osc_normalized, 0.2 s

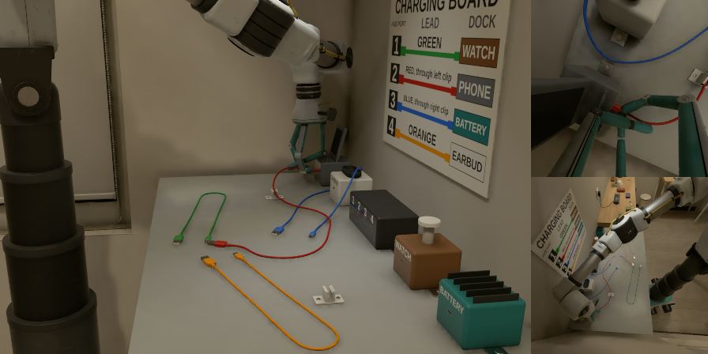R 613 73 6, 5 -4 -100, -94 34 -6, 34, tips 0 53 155, 6 6 165, -5 7 165. Base. Camera -8 -1017 362, 40 88 -27, 91 -41 0

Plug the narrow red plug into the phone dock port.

[0.002, 0.002, 0.001, 0.000, 0.000, 0.000, 0.56, 0.000, 0.006, -0.008, 0.020, 0.009, 0.023, -0.017, 0.007, 0.023, 0.000, 0.000, 0.000]
